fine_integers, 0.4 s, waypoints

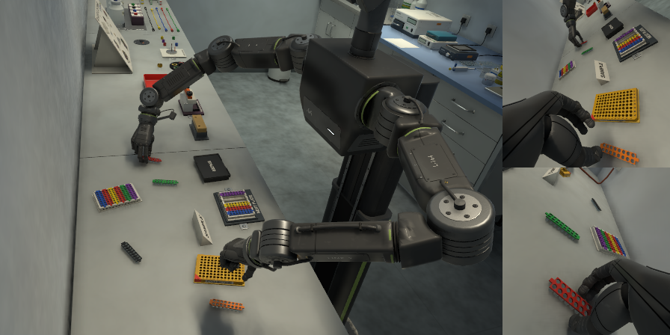R 520 -394 15, 0 0 -100, 51 86 0, 28, tips 13 19 104, 20 60 105, 5 59 105, -8 34 56, -18 33 50. L 433 258 129, 0 0 -100, -34 94 0, 24, tips 12 -21 104, 20 -57 105, 5 -58 105, -8 -34 56, -18 -33 50. Base. Camera 709 784 810, -37 -74 -56, -92 37 12
51972,-39421,1528,-8280,-30286,18,2801,1279,1887,10417,2006,5956,10541,513,5941,10506,-841,3406,5557,-1811,3258,4986,43273,25835,12914,5404,-30908,-37,2358,1230,-2129,10426,2025,-5736,10509,505,-5757,10533,-813,-3366,5561,-1768,-3309,4983,0,0,0

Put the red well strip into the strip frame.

51976,-39437,1451,-8208,-30267,75,1432,1279,2887,10418,2006,5456,10541,513,4941,10506,-847,3390,5504,-1789,3251,4932,43315,25772,12903,5270,-30942,-63,2409,1258,-2197,10430,2038,-5801,10555,508,-5807,10576,-816,-3359,5553,-1750,-3310,4994,11,-3,0
